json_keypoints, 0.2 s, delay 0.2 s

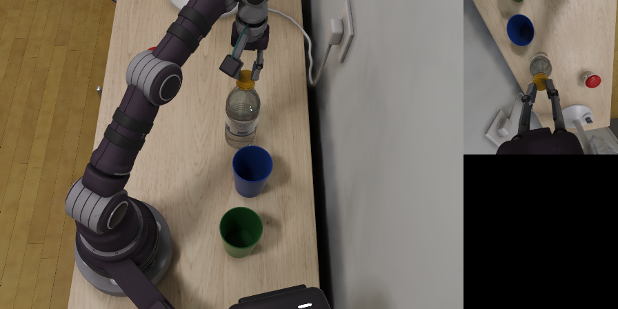R 320 27 233, 1 0 -100, -65 76 0, 19. Camera -42 -278 879, 33 29 -90, 72 -70 4
{"arm": {"points": [319.0, 26.6, 352.7, 332.7, 12.1, 232.8, 307.4, 41.5, 232.6]}}

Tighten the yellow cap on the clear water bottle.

{"arm": {"points": [318.6, 26.3, 352.5, 332.9, 13.4, 232.6, 306.9, 39.8, 232.4]}}
